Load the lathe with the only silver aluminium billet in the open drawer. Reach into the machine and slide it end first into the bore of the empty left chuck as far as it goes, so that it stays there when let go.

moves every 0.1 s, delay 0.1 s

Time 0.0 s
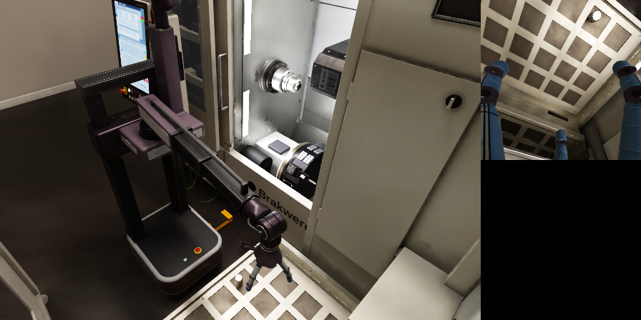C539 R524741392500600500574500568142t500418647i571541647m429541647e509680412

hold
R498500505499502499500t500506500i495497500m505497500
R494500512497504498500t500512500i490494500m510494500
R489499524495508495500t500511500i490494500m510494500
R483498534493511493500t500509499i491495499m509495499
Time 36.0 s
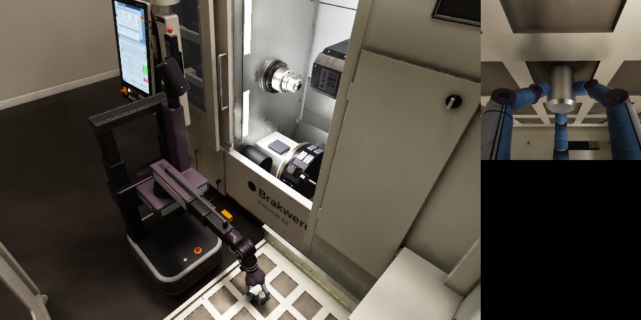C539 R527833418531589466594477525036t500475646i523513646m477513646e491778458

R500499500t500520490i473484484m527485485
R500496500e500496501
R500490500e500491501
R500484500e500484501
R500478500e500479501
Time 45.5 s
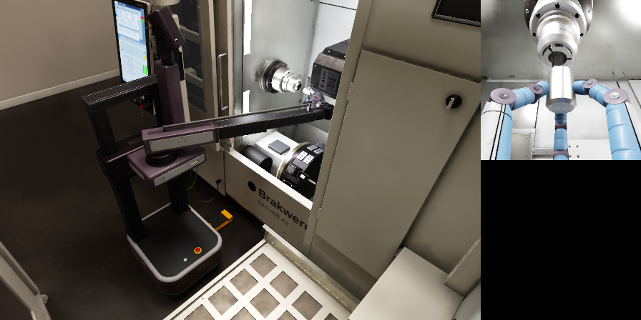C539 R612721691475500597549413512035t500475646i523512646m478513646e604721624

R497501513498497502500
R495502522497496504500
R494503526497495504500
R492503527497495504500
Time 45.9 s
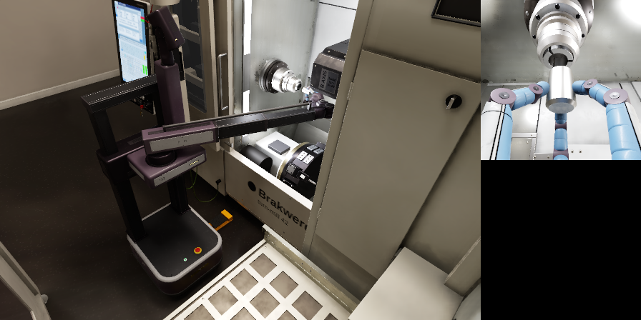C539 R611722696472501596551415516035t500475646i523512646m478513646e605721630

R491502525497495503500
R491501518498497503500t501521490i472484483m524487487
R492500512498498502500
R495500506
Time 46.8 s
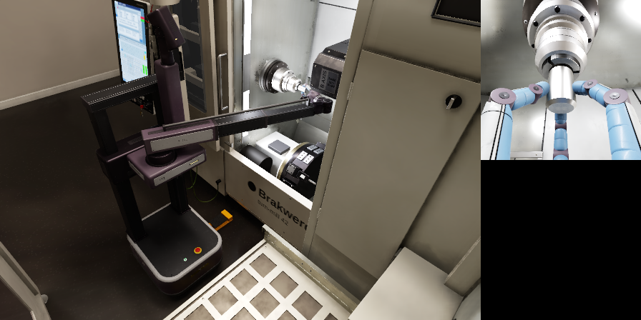C539 R607723706466504594553419522035t500475646i523513646m478513646e605721639

R498499502
R497499502
R497499503
R496500504
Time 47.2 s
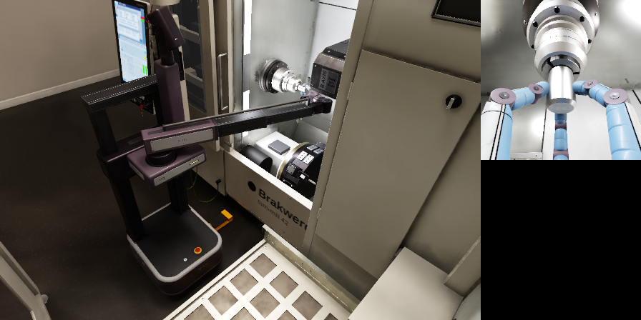C539 R607723706466503594554419522035t500475646i523513646m478513646e604721639

hold
Rt501521490i472483483m523487488
hold
hold
R498499501501499500500
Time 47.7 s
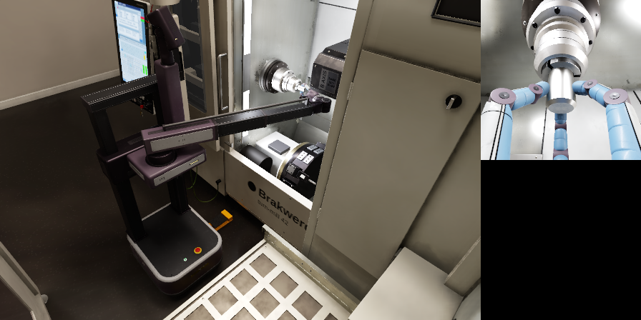C539 R606723707466504594553419522035t500475646i522513646m477513646e603721640

R497499503501499499500
R495499504
R495500505
R494500505
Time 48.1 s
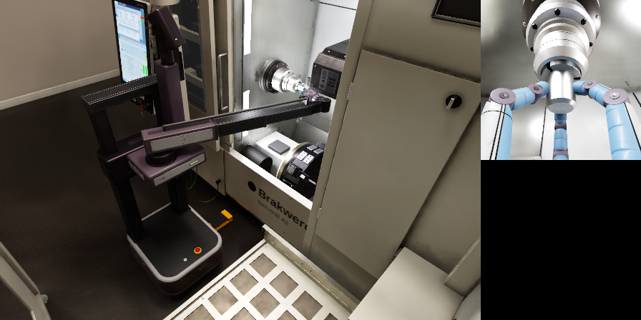C539 R605723708465503594553418522035t500475646i522513646m477512646e603721641

R494500506
R495500505
R496499504
hold
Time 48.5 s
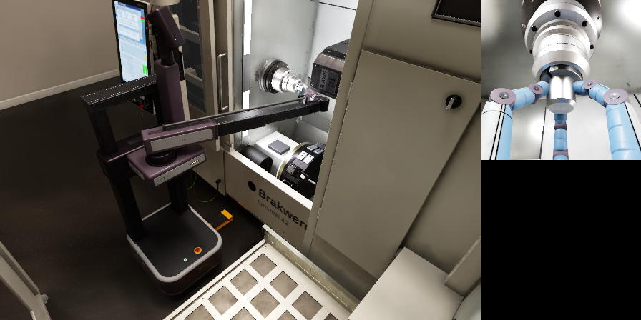C539 R603723710465504594552418522035t500475646i522513646m477512646e601721643

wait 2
R500500499t501517493i478486488m518490492
Rt500506498i492495497m506497498
Rt500499500i501500500m499500500
Rt500499500i501501500m499501500
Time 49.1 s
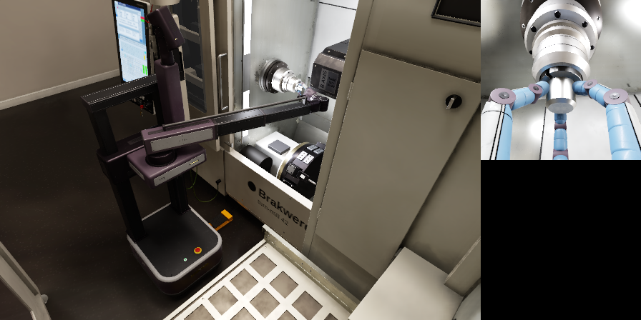C539 R603723711465503594552418522037t500474646i523513646m476513646e601721643

Rt500499500i502501500m499501500
Rt500498500i502501500m499501500
Rt500495500i505503500m496503500
Rt500492500i505503500m495504500
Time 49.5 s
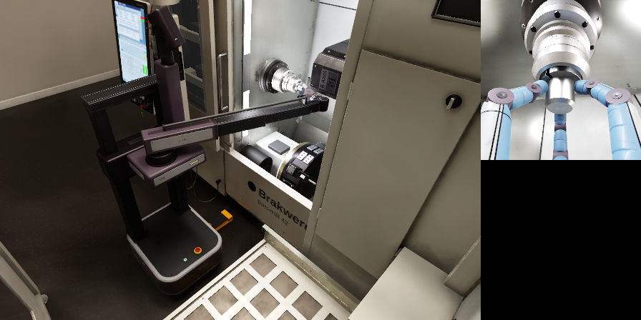C539 R603723711465503594552418522042t500471647i525514647m474514647e601721643

Rt500494500
Rt500498500i503501500
hold
R502500497
R504500494
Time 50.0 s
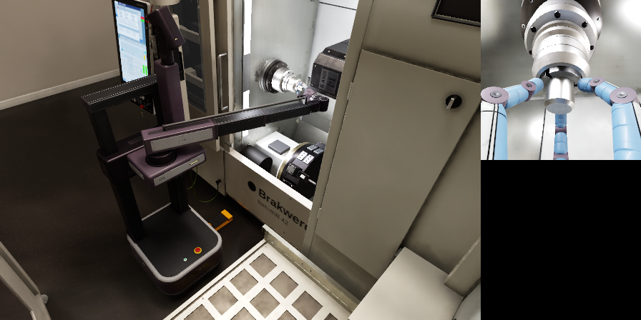C539 R603723711465503594552418522054t500465647i530517647m470517647e601721643

R505500490
R505500488
R502500487
R498500487
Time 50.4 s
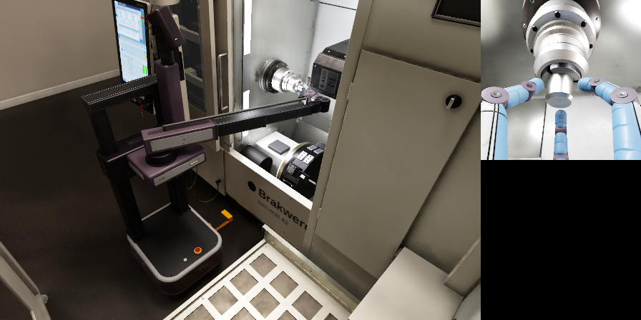C539 R604723708465503594552418522054t500465647i531517647m470518647e602721641

R492500488
R488500491
R488500496
R490500500
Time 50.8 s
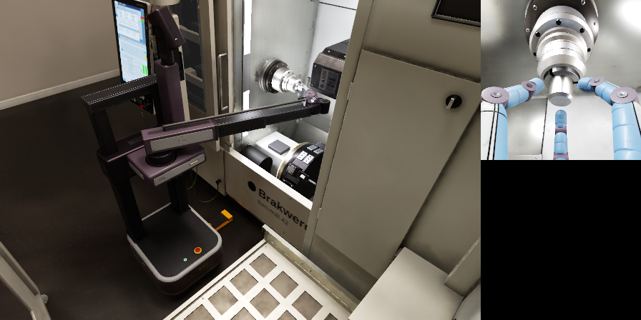C539 R602723703465503594553418522054t500465647i531517647m470518647e600721637

R492500504
R492500506
R493500507
R494500506
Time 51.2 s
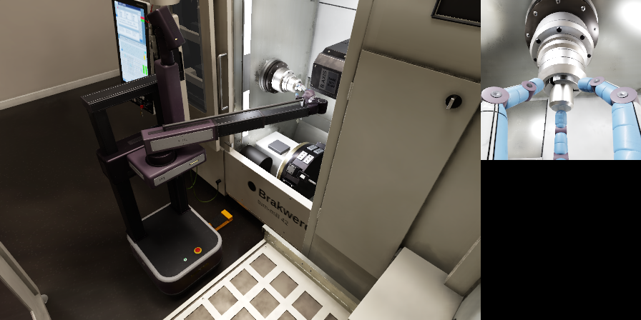C539 R599723704465503594553418522054t500465647i531517647m469518647e597721637

hold
hold
R501500496m501499500
R504500488t500497500i502502500m498500500
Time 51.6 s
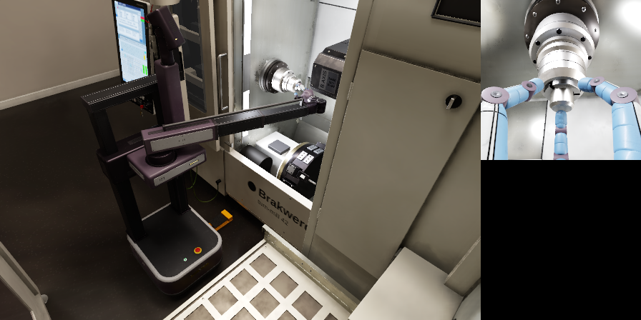C539 R598723705466503594553418522054t500465647i531517647m469518647e595721638

R503500475t500491500i507505500m493503500
R499500465t500486500i512507500m488507500
R487500457t500483500i515509500m485509500
R476500453t500485500i514508500m486509500
